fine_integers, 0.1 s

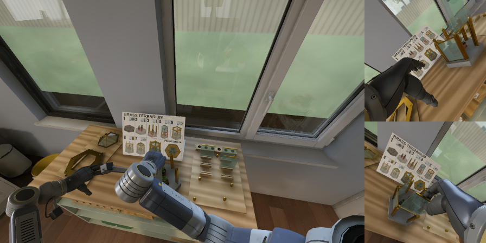R 420 91 294, 15 7 -99, 95 -28 13, 0, tips 15 40 123, 23 51 125, 6 52 124, -10 43 56, -22 42 51. L 446 354 174, 26 -22 -94, -72 60 -34, 96, tips 15 12 123, 21 -106 124, 4 -106 125, -13 -107 122, -28 -104 102. Base. Camera 117 -5 802, 75 -7 -65, -9 -100 0
42012,9124,29365,24705,18709,2584,0,1475,4011,12321,2331,5112,12515,636,5158,12413,-1039,4309,5569,-2202,4172,5102,44609,35438,17396,-12509,26805,-4670,9600,1508,1200,12309,2108,-10567,12423,401,-10621,12529,-1252,-10690,12154,-2812,-10438,10221,0,0,0

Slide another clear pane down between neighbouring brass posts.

42010,9050,29003,24715,18705,2585,15,2197,8188,9638,1721,2761,11210,390,3081,11030,-1061,4342,5546,-2133,4082,5163,44623,35419,17398,-12500,26793,-4669,9600,1508,1200,12309,2108,-10566,12423,401,-10620,12530,-1252,-10690,12154,-2812,-10437,10222,5,-1,0
